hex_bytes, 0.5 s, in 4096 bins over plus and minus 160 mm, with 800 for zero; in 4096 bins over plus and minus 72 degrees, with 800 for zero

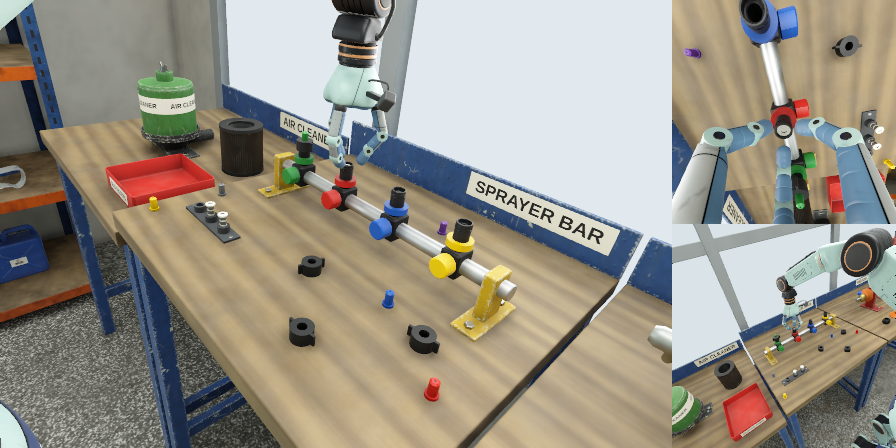R 39 256 679, 0 100 0, -100 0 2, 31, tips 0 -23 146, 20 12 146, -20 11 146. Base. Camera 395, 4 50 87, 100 -8 0

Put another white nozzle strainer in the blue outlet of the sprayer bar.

8279EC7697FF7F380FC83800800800800800800800800800800800800
